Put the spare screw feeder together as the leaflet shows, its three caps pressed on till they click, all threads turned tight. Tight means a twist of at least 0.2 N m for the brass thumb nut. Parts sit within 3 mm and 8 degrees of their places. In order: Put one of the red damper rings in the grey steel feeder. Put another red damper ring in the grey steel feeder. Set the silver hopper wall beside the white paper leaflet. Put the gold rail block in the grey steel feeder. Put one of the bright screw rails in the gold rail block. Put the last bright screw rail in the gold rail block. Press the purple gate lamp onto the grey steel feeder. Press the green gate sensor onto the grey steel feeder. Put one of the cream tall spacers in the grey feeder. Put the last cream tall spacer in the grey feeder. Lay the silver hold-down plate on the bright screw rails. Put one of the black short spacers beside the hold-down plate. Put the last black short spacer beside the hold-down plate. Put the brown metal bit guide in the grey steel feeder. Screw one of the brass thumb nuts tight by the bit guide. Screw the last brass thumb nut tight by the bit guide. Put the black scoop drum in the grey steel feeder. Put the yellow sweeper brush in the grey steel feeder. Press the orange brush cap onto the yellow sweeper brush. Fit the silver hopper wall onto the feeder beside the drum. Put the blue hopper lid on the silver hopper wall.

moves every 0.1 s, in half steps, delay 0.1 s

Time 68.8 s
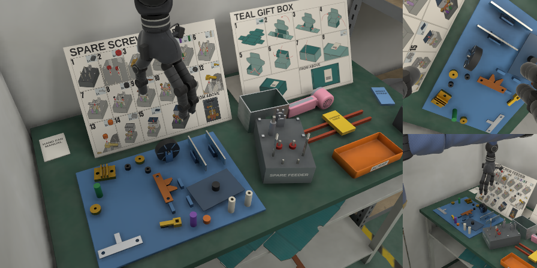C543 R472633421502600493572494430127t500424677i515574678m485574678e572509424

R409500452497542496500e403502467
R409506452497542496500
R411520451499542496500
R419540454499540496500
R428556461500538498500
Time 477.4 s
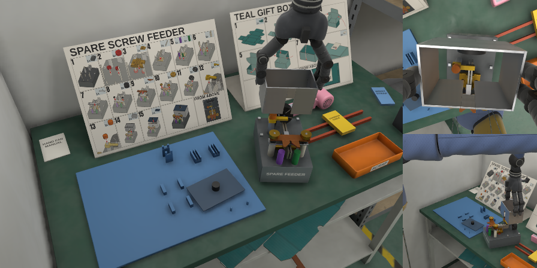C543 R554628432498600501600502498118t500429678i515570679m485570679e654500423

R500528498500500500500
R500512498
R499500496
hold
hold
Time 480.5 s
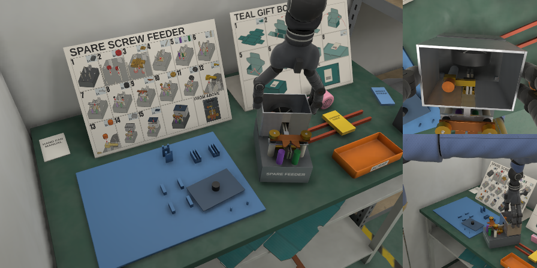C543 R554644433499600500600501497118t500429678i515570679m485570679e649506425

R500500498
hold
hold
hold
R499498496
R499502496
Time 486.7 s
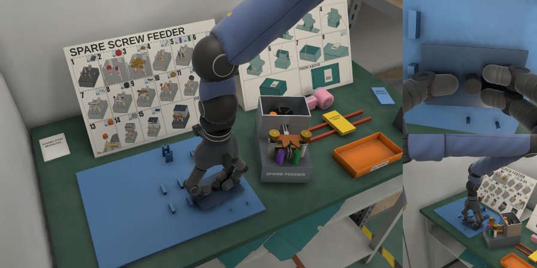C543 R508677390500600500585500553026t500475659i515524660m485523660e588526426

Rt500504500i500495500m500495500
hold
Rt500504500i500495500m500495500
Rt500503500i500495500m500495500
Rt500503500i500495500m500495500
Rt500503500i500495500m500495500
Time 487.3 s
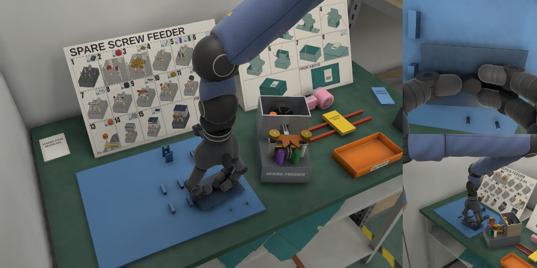C543 R508677390500600500585500553014t500480659i515517660m485517660e588526426

Rt500504500i500494500m500495500
Rt500500499i500499499m500499499
Rt500502498i500498498m500498498
Rt500506496i500496497m500495497
Rt500508496i500494497m500494497
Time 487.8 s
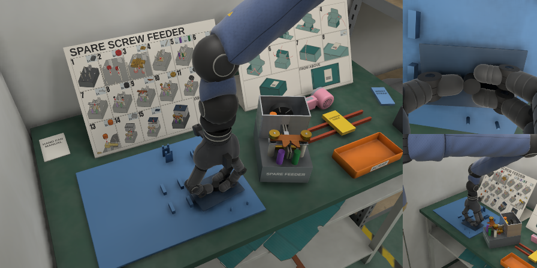C543 R508677390500600500585500552009t500482658i515513660m485514660e588526426

Ri500494497
Rt500508496i500493497m500493497
hold
hold
R499486496
R499470496
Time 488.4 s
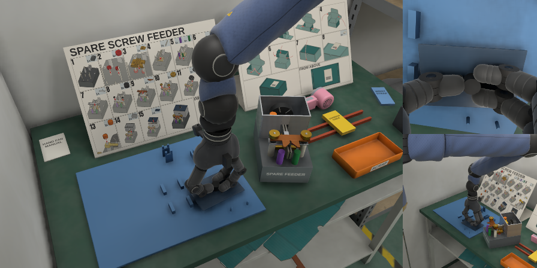C543 R508676390500600500585500552007t500483658i515513660m485513660e588526426

R500454498
R500442500500502500500
R502426500500508500500
R506416501500514498500e521450507
R513406510500518498500
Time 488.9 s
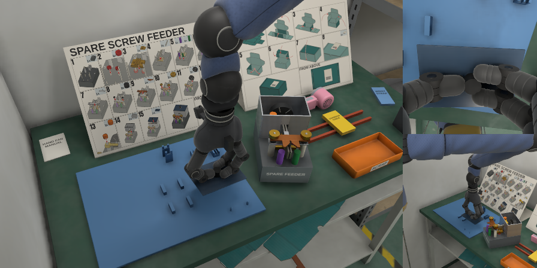C543 R509659390499600500588501547007t500483658i515513660m485513660e593516428

R519402518500522498500
R532406528500524498500
R541414537500522498500
R553430549497522496500e577460502
R560446558497524496500e589468500
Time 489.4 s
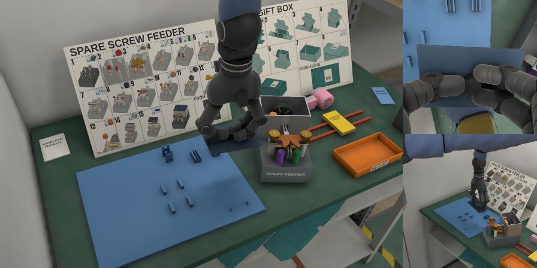C543 R519636400500600500596500528007t500483658i515513660m485513660e611502429

R569466565500524498500t500506497i500493496e592486496
R572482567500524498500e592494494
R574492569500524498500e585500491
R574498569500522498500e577504488
R569502563500518498500e573504488
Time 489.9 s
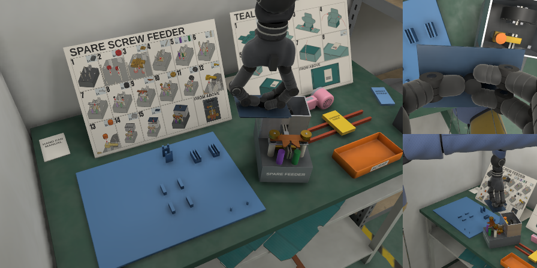C543 R539631419500600498600500505007t500483658i515513660m485513660e636500427

R560504558502514498500
R551508550502508500500
R541514537
R528514525
R516516512
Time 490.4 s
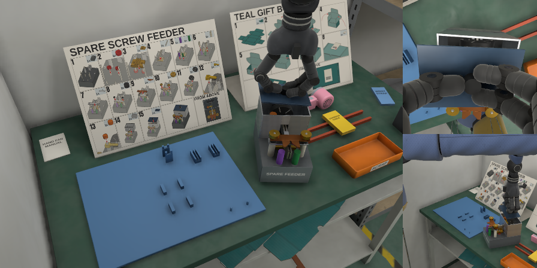C543 R553635432501600498600499498007t500483658i515513660m485513660e649502425

R506508503
R500500498502502500500
hold
R499496496
R500496498500500498500t500506498i500492496m500492496
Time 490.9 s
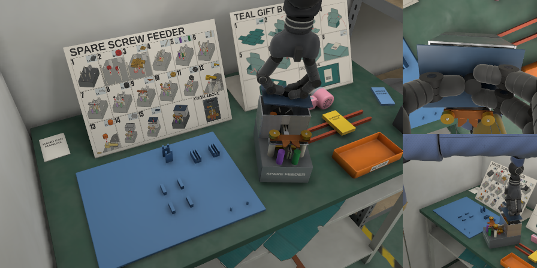C543 R554636433501600499600499497007t500483658i515513660m485513660e649503425

R500502498501502494500
R497508496501502490500
R497510496501502492500
R497510496
R501508496500500498500
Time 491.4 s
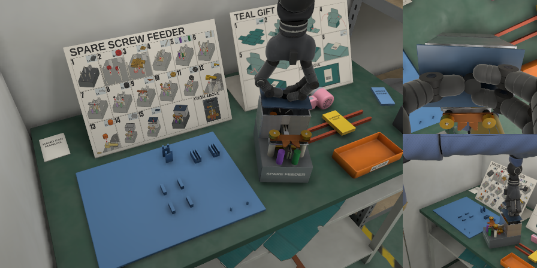C543 R553639433506600499600494496007t500483658i515513660m485513660e643503426

R503506496
R501504496
R500502498
R498500498
R499498496
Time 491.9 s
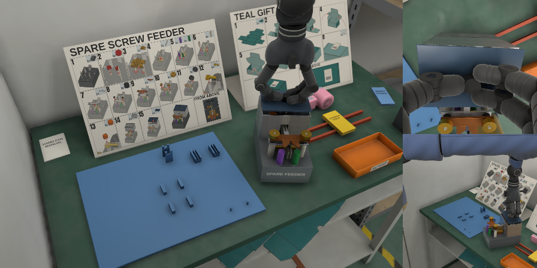C543 R553641433507600499600493496007t500483658i515513660m485513660e642504426

hold
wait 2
R500498498
R500502498
R500502498
R499502496
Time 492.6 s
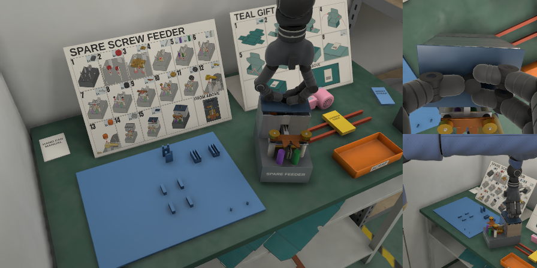C543 R553642433507600499600493496007t500483658i515513660m485513660e642505426

R499502496
R499502496
R500502498500500502500
R502504498
R502506498
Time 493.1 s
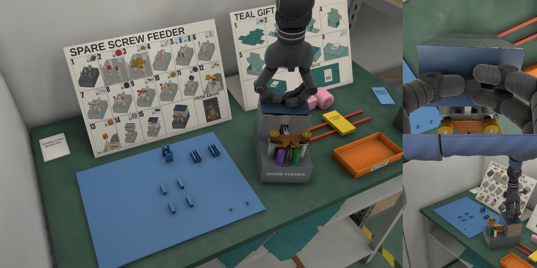C543 R553643433506600499600494496007t500483658i515513660m485513660e642505426

hold
hold
R500498498
R500494498
R500486498
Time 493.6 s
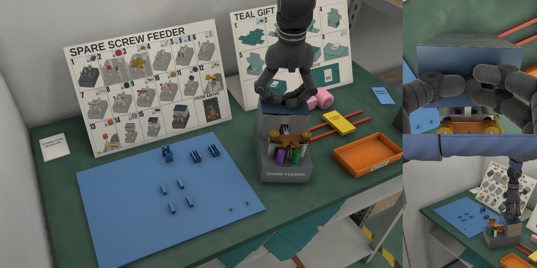C543 R553643433506600499600494496007t500483658i515513660m485513660e643505426

R499480496
R499474496
R499472496
R499474496t500505499i500492495m500492495
R500480498
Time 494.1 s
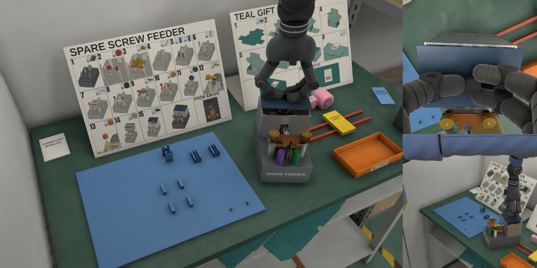C543 R553638433506600499600494496007t500483658i515513660m485513660e644503426

R502488498500500498500
hold
hold
R499502496
R501506496
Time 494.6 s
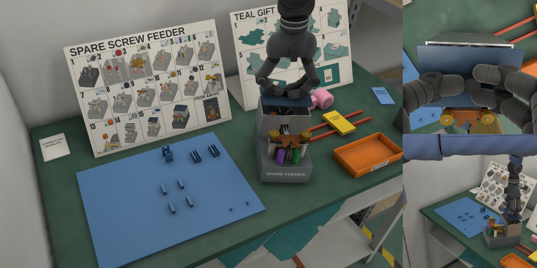C543 R553637433507600499600493496007t500483658i515512660m485513660e644503426

R502510498502500502500
R500512498e500506500
R499510496e492502501
R498504498
R500504498
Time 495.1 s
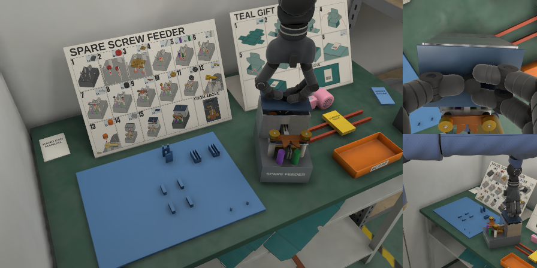C543 R553640433506600499600494496007t500483658i515512660m485513660e643503426

R501504496
hold
hold
hold
R500498498
R500500498
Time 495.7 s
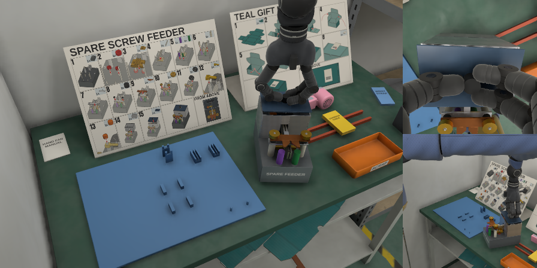C543 R554641433506600499600494496007t500483658i515512660m485513660e643504426

R499502496
R499502496
R500502498
R502504498
R501504496
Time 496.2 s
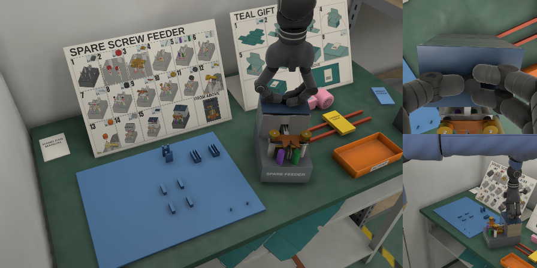C543 R554643433506600499600494496007t500483658i515512660m485513660e643505426

R499502496
R499500496
R499500496
hold
hold
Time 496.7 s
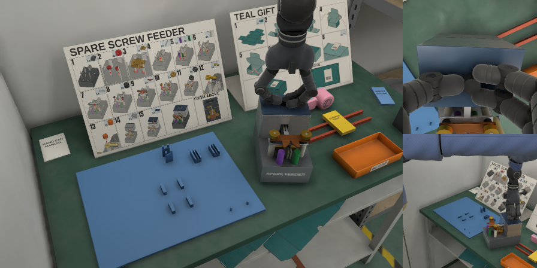C543 R554644433506600500600494496008t500482659i515513660m485513660e642505426

Rt500504499i500494496m500494496
Rt500501500i500498499m500498499
Rt500499500i500501500m500501500
Rt500498500i500502500m500502500
Rt500496500i500504500m500504500
Rt500495500i500505500m500505500
Rt500487501i500515500m500514500
Rt500479503i500521502m500520502
Rt500473512i500525514m500524514
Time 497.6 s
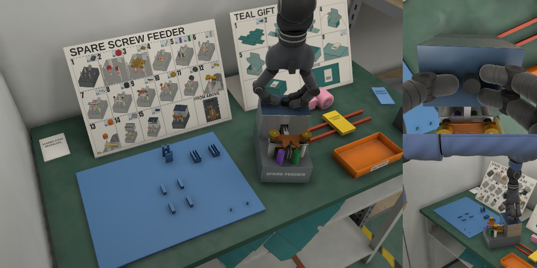C543 R554644433506600499600494496035t500470659i515528661m485527661e643505426

Rt500467518i500513513m500514513
Rt500472517i500507510
R504516497498500498500t500477511i500507506m500507506
Rt500479508i500505504m500505504
Rt500480506i500503502m500503502
